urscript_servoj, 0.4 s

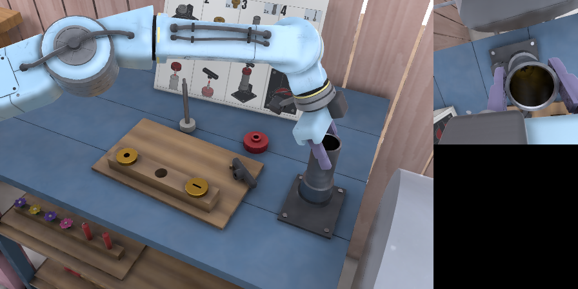R joints -1 77 -53 32 15 68 20, 821 -216 978, 27 -42 -87, -84 -55 0, 49. Torso joints 584. Camera 385 -581 1483, 34 63 -69, 88 -48 -1
servoj([-0.0104, 1.3517, -0.9321, 0.5580, 0.2644, 1.1925, 0.3410])
rq_move(80)
set_torso([0.584])

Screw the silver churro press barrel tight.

servoj([-0.0454, 1.2261, -0.7675, 0.8335, 0.4029, 0.9103, -0.0523])
rq_move(41)
